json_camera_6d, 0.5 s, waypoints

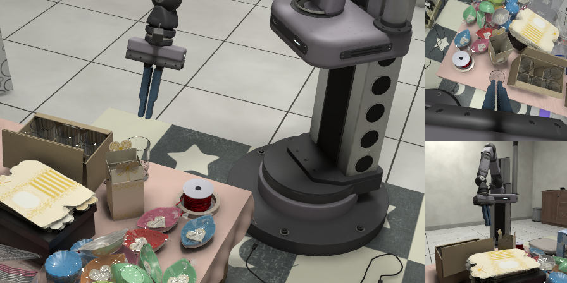R -157 -68 1660, -20 95 26, -97 -23 9, 6. Camera 1091, 5 -81 -58
{"arm": {"position": [-0.157, -0.068, 1.660], "rotation": [-0.143, 0.229, -0.963, -0.969, -0.230, 0.090], "gripper": 0.006}}

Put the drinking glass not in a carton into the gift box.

{"arm": {"position": [-0.166, -0.054, 1.658], "rotation": [-0.314, 0.148, -0.938, -0.930, -0.248, 0.273], "gripper": 0.008}}
